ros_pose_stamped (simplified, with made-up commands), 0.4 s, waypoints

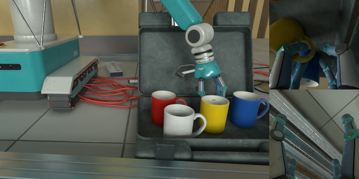R 482 19 303, 0 0 -100, 0 100 0, 126, tips 0 -73 123, 72 0 123, 0 72 123, -72 0 123. L 254 710 77, 14 26 -95, -75 -60 -27, 36, tips 0 24 123, 24 0 123, 0 -25 123, -24 0 123. Camera 892 483 339, -94 -5 -35, -5 100 -1
right_pose: {position: {x: 0.4821, y: 0.0194, z: 0.3030}, orientation: {x: 0.000, y: -1.000, z: 0.000, w: 0.001}}
right_gripper: {position: 0.1261}
right_thumb: {thumb_x: 0.0000, thumb_y: -0.0725, thumb_z: 0.1232}
right_index: {index_x: 0.0724, index_y: 0.0000, index_z: 0.1233}
right_middle: {middle_x: 0.0000, middle_y: 0.0724, middle_z: 0.1233}
right_ring: {ring_x: -0.0724, ring_y: 0.0000, ring_z: 0.1233}
left_pose: {position: {x: 0.2541, y: 0.7103, z: 0.0772}, orientation: {x: -0.894, y: 0.423, z: -0.007, w: 0.150}}
left_gripper: {position: 0.0362}
left_thumb: {thumb_x: 0.0000, thumb_y: 0.0244, thumb_z: 0.1230}
left_index: {index_x: 0.0242, index_y: 0.0000, index_z: 0.1233}
left_middle: {middle_x: 0.0000, middle_y: -0.0252, middle_z: 0.1228}
left_ring: {ring_x: -0.0243, ring_y: 0.0000, ring_z: 0.1227}

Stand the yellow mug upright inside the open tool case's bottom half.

left_pose: {position: {x: 0.2446, y: 0.6992, z: 0.1450}, orientation: {x: -0.894, y: 0.422, z: -0.008, w: 0.149}}
left_gripper: {position: 0.0363}
left_thumb: {thumb_x: 0.0000, thumb_y: 0.0249, thumb_z: 0.1230}
left_index: {index_x: 0.0239, index_y: 0.0000, index_z: 0.1232}
left_middle: {middle_x: 0.0000, middle_y: -0.0246, middle_z: 0.1227}
left_ring: {ring_x: -0.0247, ring_y: 0.0000, ring_z: 0.1228}
